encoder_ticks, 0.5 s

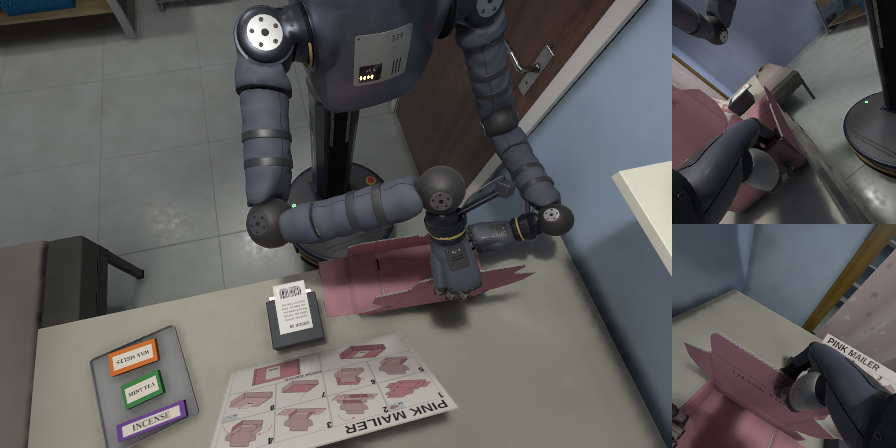R joints 63 19 -55 105 34 -97 71, 572 -20 1084, 5 20 -98, 99 -11 2, 0, tips 16 40 124, 21 53 125, 6 52 124, -13 51 121, -27 51 109. L joints 26 21 -18 81 75 -100 -85, 470 152 856, -6 -18 -98, 29 94 -19, 8, tips 17 -40 122, 21 -63 125, 4 -62 124, -13 -61 121, -28 -61 109. Torso joints 759. Base. Camera 634 -320 1739, -35 17 -92, 36 93 4
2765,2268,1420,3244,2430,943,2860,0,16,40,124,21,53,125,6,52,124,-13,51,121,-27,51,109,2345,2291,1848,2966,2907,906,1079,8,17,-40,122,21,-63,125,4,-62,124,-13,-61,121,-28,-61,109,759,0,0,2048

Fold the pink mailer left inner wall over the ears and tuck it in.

2764,2267,1419,3241,2430,944,2862,0,17,69,110,20,42,121,5,42,120,-12,47,120,-27,50,109,2350,2297,1802,3024,2829,917,1133,11,16,-38,122,21,-64,125,4,-63,124,-13,-62,121,-28,-64,109,759,0,0,2048
